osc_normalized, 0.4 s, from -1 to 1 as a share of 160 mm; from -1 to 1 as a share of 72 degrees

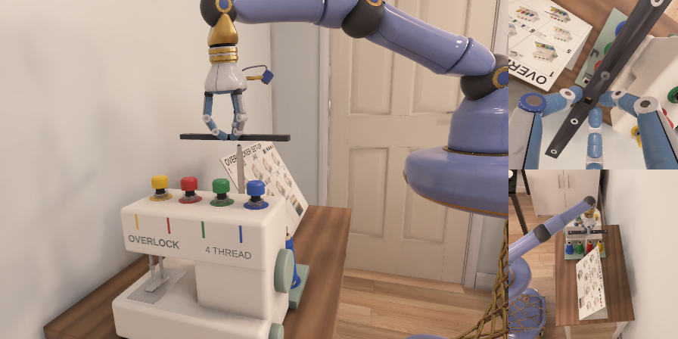R 607 274 336, -1 -7 -100, 2 100 -7, 20, tips 0 -23 147, 12 10 144, -11 10 144. Base. Camera 326 901 414, 33 -91 -23, -94 -33 -4

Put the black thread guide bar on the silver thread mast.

[-0.037, -0.039, -0.011, -0.007, 0.005, 0.000, 0.93, 0.000, 0.000, 0.000, -0.007, 0.005, 0.000, 0.011, 0.011, 0.000, 0.000, 0.000, 0.000]
